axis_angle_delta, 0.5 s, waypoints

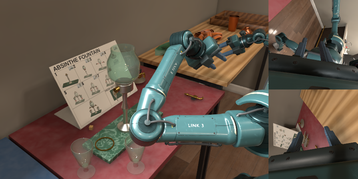R 573 -319 193, 75 38 -54, -15 -69 -71, 62. L 311 78 336, -12 -84 -53, -53 -40 75, 36. Base. Camera -167 811 709, 69 -51 -51, -60 -80 -1

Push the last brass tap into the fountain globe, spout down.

right position: 0.0 0.0 0.0
left position: 0.0 0.0 0.0
base: -0.4 -2.6 0.0
